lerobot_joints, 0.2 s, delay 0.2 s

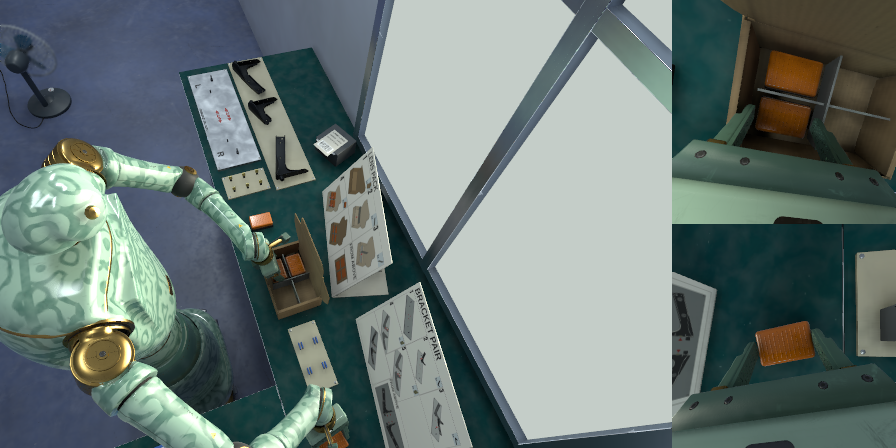R joints 78 60 -118 83 73 -70 -35, 433 -524 860, 10 -45 -89, -98 -19 -1, 75. L joints 47 13 -75 85 57 -97 -83, 457 25 852, 31 0 -95, -1 -100 0, 78. Torso joints 422. Base. Camera 309 -537 2177, 26 42 -87, 92 -38 9
{"right_j1.pos": 77.7, "right_j2.pos": 60.0, "right_j3.pos": -118.1, "right_j4.pos": 83.1, "right_j5.pos": 73.3, "right_j6.pos": -69.8, "right_j7.pos": -35.4, "right_grip.pos": 68, "left_j1.pos": 46.8, "left_j2.pos": 12.6, "left_j3.pos": -74.9, "left_j4.pos": 85.0, "left_j5.pos": 57.3, "left_j6.pos": -97.0, "left_j7.pos": -82.7, "left_grip.pos": 71, "t1.pos": 422.5, "forward.pos": 0.0, "left.pos": 0.0, "turn_left.pos": 0.0}

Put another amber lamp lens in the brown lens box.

{"right_j1.pos": 82.1, "right_j2.pos": 58.5, "right_j3.pos": -118.4, "right_j4.pos": 96.4, "right_j5.pos": 70.3, "right_j6.pos": -77.2, "right_j7.pos": -33.8, "right_grip.pos": 67, "left_j1.pos": 48.4, "left_j2.pos": 14.6, "left_j3.pos": -70.9, "left_j4.pos": 92.7, "left_j5.pos": 64.8, "left_j6.pos": -110.4, "left_j7.pos": -69.6, "left_grip.pos": 74, "t1.pos": 423.0, "forward.pos": -0.2, "left.pos": -0.2, "turn_left.pos": 0.0}
